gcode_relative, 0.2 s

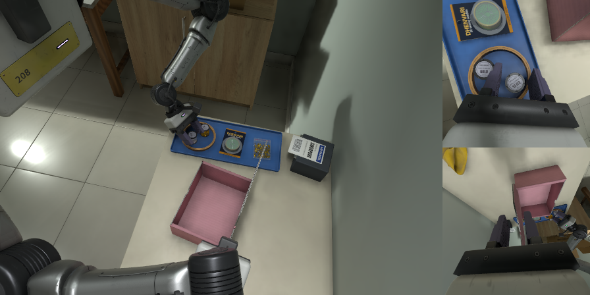R 644 -194 259, -2 34 -94, -100 -7 0, 30. L 380 171 43, 70 -13 -70, -18 -98 0, 50. Base. Camera 650 -309 856, -17 50 -85, 90 42 7

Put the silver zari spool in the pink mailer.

T2 G91 G1 X0.1 Y-0.1 Z-0.9 A0.0 B0.0 C0.0 S25.2
